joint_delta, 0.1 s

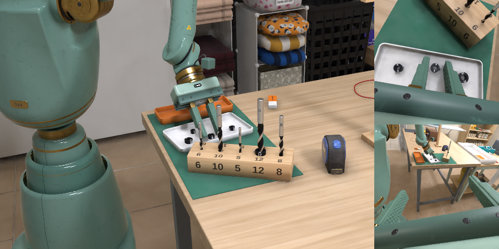R joints 63 33 -19 108 -91 101 -89, 436 -97 293, -20 94 -27, 88 30 38, 110. L joints 12 129 -74 132 147 44 148, 272 607 22, 51 46 -73, 66 -75 -1, 26. Torso joints 263. Camera 1251 901 548, -84 -30 -44, -30 95 -7

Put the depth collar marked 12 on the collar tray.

L524531488506492465522500
